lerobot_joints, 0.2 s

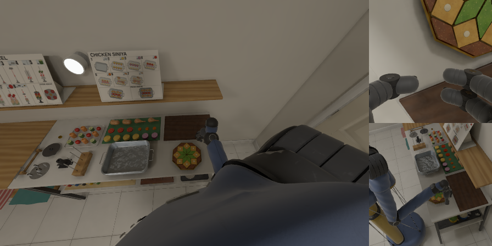R joints -13 3 15 125 21 -107 -70, 476 -419 93, 11 -3 -99, 79 61 7, 31, tips 0 -28 159, 15 26 160, -15 26 160. Torso joints 930. Base. Head -29 52. Camera 119 -42 949, 54 -30 -78, -48 -88 0
{"j1.pos": -13.3, "j2.pos": 3.4, "j3.pos": 14.9, "j4.pos": 124.7, "j5.pos": 20.8, "j6.pos": -107.1, "j7.pos": -70.4, "grip.pos": 20, "thumb_x.pos": 0.0, "thumb_y.pos": -27.7, "thumb_z.pos": 158.5, "index_x.pos": 15.2, "index_y.pos": 26.0, "index_z.pos": 160.1, "middle_x.pos": -15.2, "middle_y.pos": 25.9, "middle_z.pos": 160.3, "t1.pos": 929.9, "forward.pos": 0.0, "left.pos": 0.0, "turn_left.pos": 0.0, "pan.pos": -28.7, "tilt.pos": 51.5}

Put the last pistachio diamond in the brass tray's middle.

{"j1.pos": -13.6, "j2.pos": 4.3, "j3.pos": 15.0, "j4.pos": 124.9, "j5.pos": 21.1, "j6.pos": -107.0, "j7.pos": -68.2, "grip.pos": 21, "thumb_x.pos": 0.0, "thumb_y.pos": -28.1, "thumb_z.pos": 158.5, "index_x.pos": 15.2, "index_y.pos": 26.4, "index_z.pos": 160.0, "middle_x.pos": -15.2, "middle_y.pos": 26.0, "middle_z.pos": 160.2, "t1.pos": 929.9, "forward.pos": 0.0, "left.pos": 0.0, "turn_left.pos": 0.0, "pan.pos": -28.6, "tilt.pos": 51.6}
